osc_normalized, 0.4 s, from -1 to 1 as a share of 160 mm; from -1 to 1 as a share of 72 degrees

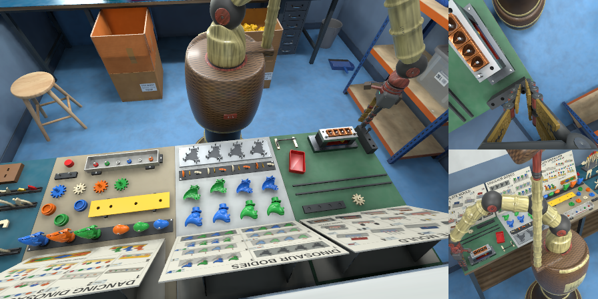R 323 583 82, -1 -1 -100, -87 50 0, 11. Base. Camera 877 -134 800, -56 10 -83, 14 99 2

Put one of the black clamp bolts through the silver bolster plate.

[0.010, -0.033, 0.334, 0.001, -0.001, 0.007, 0.99, 0.000, 0.000, 0.000]
